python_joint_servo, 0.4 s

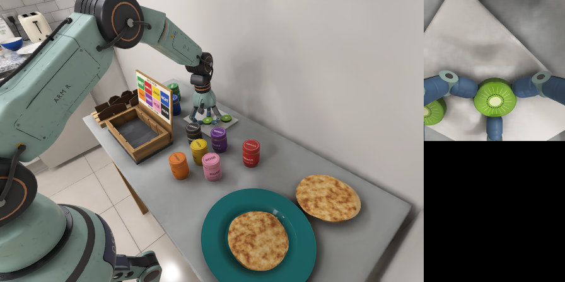R joints -27 52 74 -5 47 -83, 526 285 9, 1 0 -100, -41 91 0, 40, tips 0 -27 133, 25 14 133, -24 14 132. Torso joints 278. Base. Camera 217 -407 565, 31 69 -66, 87 -49 -10
arm.servo_j([-0.479, 0.902, 1.296, -0.091, 0.819, -1.452])
arm.gripper.move(0.040)
arm.move_thumb(0.000, -0.027, 0.133)
arm.move_index(0.025, 0.014, 0.133)
arm.move_middle(-0.024, 0.014, 0.132)
torso.move(0.278)
base.move(0.000, 0.000, 0.000)

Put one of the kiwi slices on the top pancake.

arm.servo_j([-0.480, 0.873, 1.308, -0.090, 0.836, -1.453])
arm.gripper.move(0.038)
arm.move_thumb(0.000, -0.026, 0.132)
arm.move_index(0.024, 0.013, 0.133)
arm.move_middle(-0.024, 0.013, 0.133)
